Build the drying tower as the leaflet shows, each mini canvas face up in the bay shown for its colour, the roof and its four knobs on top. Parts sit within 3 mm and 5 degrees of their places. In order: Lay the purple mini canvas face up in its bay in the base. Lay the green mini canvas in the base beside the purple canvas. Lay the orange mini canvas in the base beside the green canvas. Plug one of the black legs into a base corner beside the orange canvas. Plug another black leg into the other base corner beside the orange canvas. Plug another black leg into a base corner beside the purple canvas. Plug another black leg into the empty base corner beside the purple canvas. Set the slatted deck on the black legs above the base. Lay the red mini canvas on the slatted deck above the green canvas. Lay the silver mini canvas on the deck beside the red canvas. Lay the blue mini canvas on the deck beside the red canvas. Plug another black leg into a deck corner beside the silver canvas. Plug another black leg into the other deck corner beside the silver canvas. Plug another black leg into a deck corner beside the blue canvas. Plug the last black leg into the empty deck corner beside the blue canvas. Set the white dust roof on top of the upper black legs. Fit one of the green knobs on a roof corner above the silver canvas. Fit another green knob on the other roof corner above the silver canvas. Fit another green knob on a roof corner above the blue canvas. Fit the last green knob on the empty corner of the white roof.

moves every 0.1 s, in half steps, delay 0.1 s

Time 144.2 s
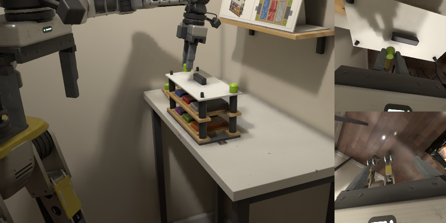C521 R454546372500600500463500407110e401502325 L513571515481598494531500405023e463521562

L522496401e564500451
L522496401
L520498404
L518502411
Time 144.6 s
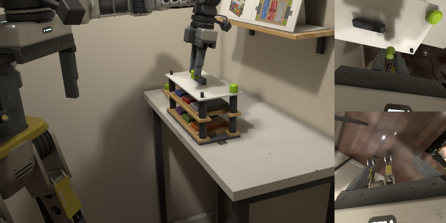C521 R454546371500600500463500407110e401502325 L517570493481598494531500405023e477522551

L517508419
L511516448
L506522477
L500516494
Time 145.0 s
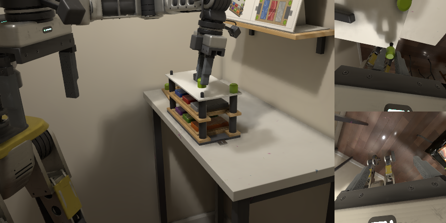C521 R454546371500600500463500407110e401502325 L520572479481598494531500405023e486524539

hold
hold
hold
L501500502
L501504504
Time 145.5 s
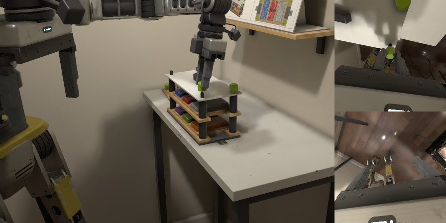C521 R454546371500600500463500407110e401502325 L520574478481598493531500405023e486525539

L501508504
L501510502503500501500
L500510500
L500510500
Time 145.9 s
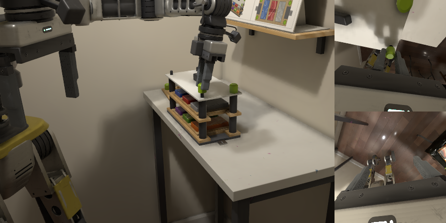C521 R454546372500600500463500407110e401502325 L520576479481598494531501405023e486525539

L500510500
L500510500
L500510500
L500510500
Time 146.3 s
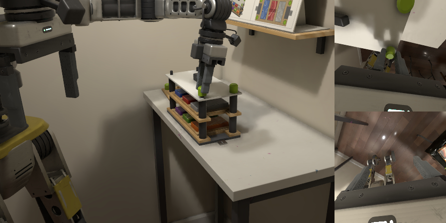C521 R454546372500600500463500407110e401502325 L520578479481598494531501405023e486526539

L500508500
hold
hold
L500500500500500500510
L500498500500500500509
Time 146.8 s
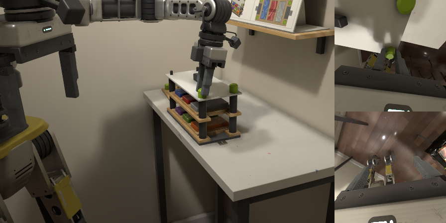C521 R454546372500600500463500407110e401502325 L520579479481598494531501405023e486527539

L500496500
L500492500
L501480502
L500468506
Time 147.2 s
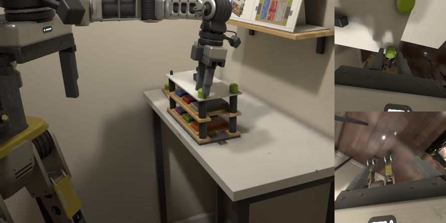C521 R454546372500600500463500407110e401502325 L520578479481598494531501405032e486526539

L496464526500498500500
L489464554500496500500
L485470578500494500500
L482480596501494502500
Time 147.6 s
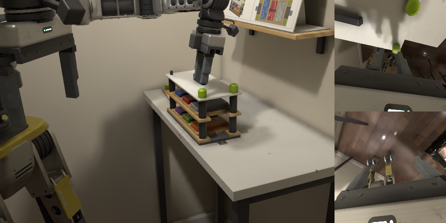C521 R454546371500600500463500407110e401502325 L519571485481598494533501406032e483524543

L481484600501494502500
L479486601500494500500
L479486601500494500500
L481490600500494500500
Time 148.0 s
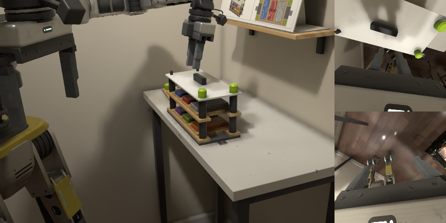C521 R454546371500600500463500407110e401502325 L515567507481598493537500407032e470522557

L482498602500494500500
L482504602500492500500
L481514600501492502500
L480524598503492501500
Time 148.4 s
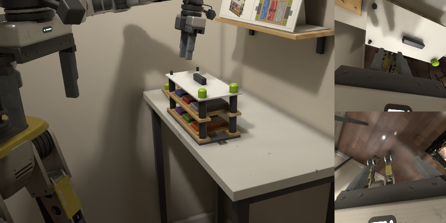C521 R454546372500600500463500407110e401502325 L511566530482598491542500409032e456520566

L482534596502492499500e453498519
L483542593500494500500e460500514
L484546591500494500500e466498511
L482550589502492499500e473498508
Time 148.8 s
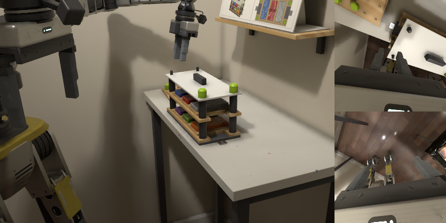C521 R454546371500600500463500407110e400502325 L507573551482598491547500412032e446519570

L482550589502492499500
L484550589500494500500
L484556584500494500500
L487562579501494497500
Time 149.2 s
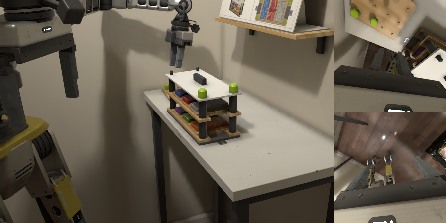C521 R454546372500600500463500407110e401502325 L503584571482598489552500415032e442518571

L489570564501496497500
L491574547502496499500
L495560525
L499538509
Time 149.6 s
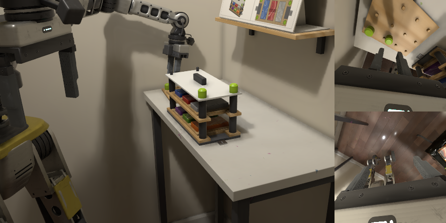C521 R454546372500600500463500407110e401502325 L500600586483598489555500417032e446520570

L501518502
hold
hold
hold
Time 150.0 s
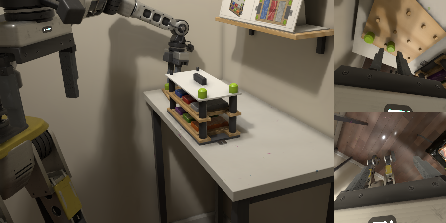C521 R454546371500600500463500407110e401502325 L500605587483598489555500417032e448521569

L499508498
L499518498498500501500
L499524498
L499528498
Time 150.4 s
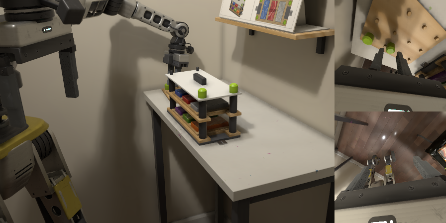C521 R454546372500600500463500407110e401502325 L500607587483598489555500417032e449521568

L500524500
L500514500
L500506500
hold
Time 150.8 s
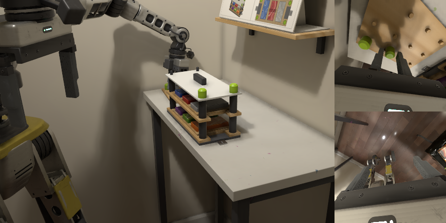C521 R454546372500600500463500407110e401502325 L500612587483598489555500417032e452522567

hold
L500500500500500500483
hold
hold
hold
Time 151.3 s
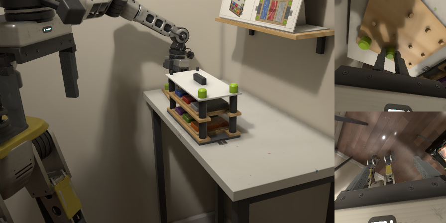C521 R454546372500600500463500407110e401502325 L500612587483598489555500417023e452522567

L500496500
L500482500
L501462497500500500490
L507438487
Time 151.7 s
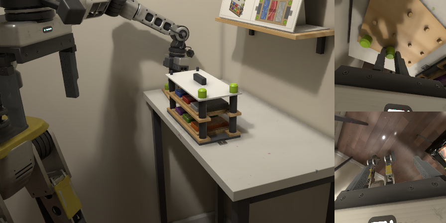C521 R454546372500600500463500407110e401502325 L500609587483598489555500417022e451522568

L514422472
L524422457500500500500
L533428444
L537434436
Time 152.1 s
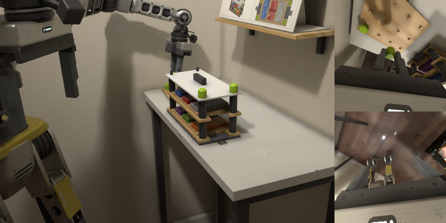C521 R454546371500600500463500407110e401502325 L504593579484598489555500417022e446519570

L539440431
L541444429
L542446426
L543446428
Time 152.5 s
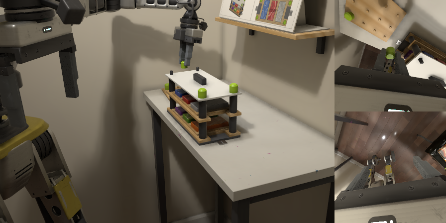C521 R454546372500600500463500407110e401502325 L513579564484598489555500417022e449519569

L539450431
L534470441
L527494454
L515512474
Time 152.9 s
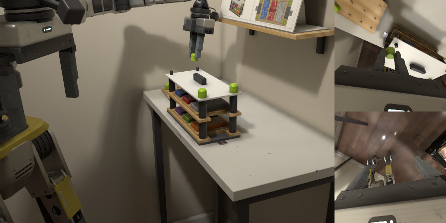C521 R454546371500600500463500407110e401502325 L520571551483598489555500417022e458520565

L505522490
L501516497
L502506499
hold
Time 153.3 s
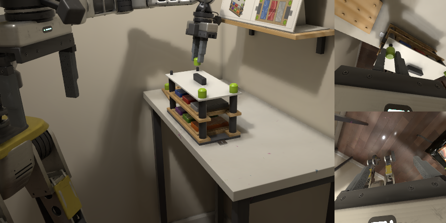C521 R454546372500600500463500407110e401502325 L523574547483598489555500417022e460521564

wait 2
L500504500
L500508500
L498510501
L500510500
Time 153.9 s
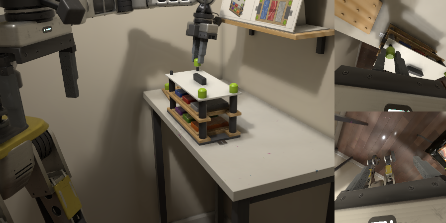C521 R454546371500600500463500407110e401502325 L523575547483598489555500417022e460521564

L500510500
L500510500
L500510500
L500510500
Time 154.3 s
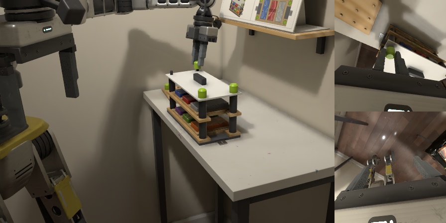C521 R454546372500600500463500407110e401502325 L522577547483598489555500417022e460522564

L500510500
L500510500
hold
hold
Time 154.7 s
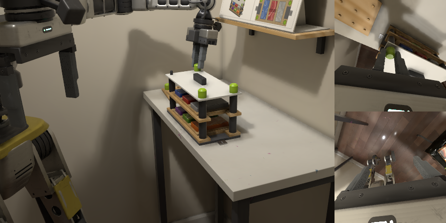C521 R454546372500600500463500407110e401502325 L522579547483598489555500417022e460522564

hold
L500500500500500500510
L500500500500500500509
L500498500
L500492500
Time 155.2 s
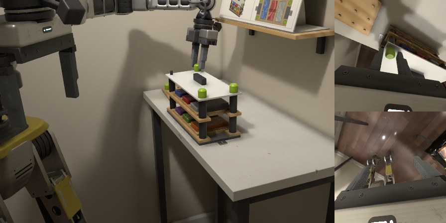C521 R454546372500600500463500407110e401502325 L522579547483598489555500417031e460522564

L500478500
L497468503502498499500
L491466518505490496500
L485470532509482495500
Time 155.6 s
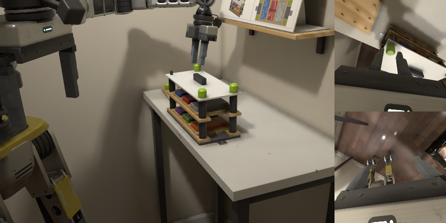C521 R454546371500600500463500407110e401502325 L522575548484598489556500417031e460521564

L476492549511476495500
L468516560515472493503
L467526563515468493500
L470526560515468493500
